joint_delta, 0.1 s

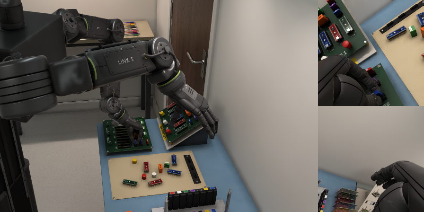R joints 122 34 -112 104 79 -67 73, 559 -102 502, 0 0 -100, 100 0 0, 81, tips 13 -10 103, 18 89 104, 3 90 105, -11 90 102, -24 88 86. L joints 36 71 -115 106 -29 -52 150, 273 374 41, 7 -12 -99, -88 -48 -1, 0, tips 12 -33 105, 19 -44 105, 7 -45 105, -8 -36 47, -19 -35 43. Torso joints 922. Base. Camera 640 -829 1020, -19 82 -54, 97 24 3

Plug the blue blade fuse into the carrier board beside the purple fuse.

R499497501496502500498500 L497481499481513497493500t504475489i498512494m498509496r500500500l500500500 B500500500
